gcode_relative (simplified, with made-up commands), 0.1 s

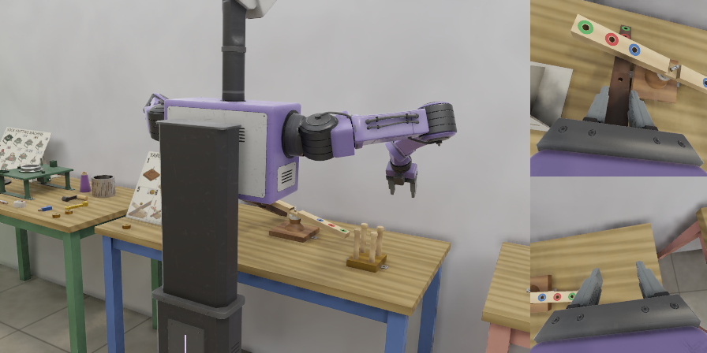R 612 -349 227, 57 0 -82, 1 -100 0, 61. L 506 177 146, 57 -1 -82, -2 -100 0, 36. Base. Camera -1080 -695 636, 86 45 -22, 47 -88 3

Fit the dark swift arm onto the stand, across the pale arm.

T2 G91 G1 X10.6 Y-18.5 Z5.2 A0.0 B0.0 C0.0 S24.8
